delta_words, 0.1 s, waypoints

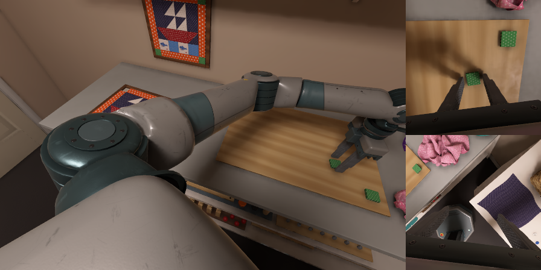R 537 308 -122, 0 100 0, 32 0 -95, 128. L 479 551 334, -1 100 0, -24 0 -97, 49. Base. Head 52 50. Camera 581, 0 77 64, 100 0 0

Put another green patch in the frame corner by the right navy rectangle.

R left 1 away 1 tipaway 0 L down 3 ccw 1 B500500500 E496499
